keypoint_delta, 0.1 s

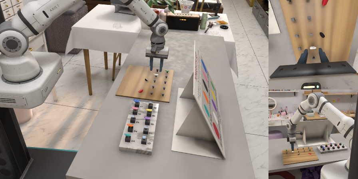R 124 640 1115, 0 100 0, -98 0 21, 38. Base. Camera 699, 1 57 82, 100 -1 0

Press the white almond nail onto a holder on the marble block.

R500501500500500499500500500 B500500500
